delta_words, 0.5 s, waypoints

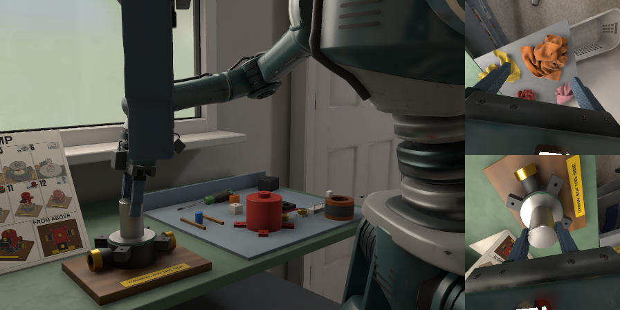R -206 262 897, -12 99 -7, 50 0 -87, 46. L -46 28 277, 0 100 0, 12 0 -99, 110. Base. Camera 393, 0 17 99, 100 0 0

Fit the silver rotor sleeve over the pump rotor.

R left 1 down 2 near 1 close 4 L right 0 B500500500
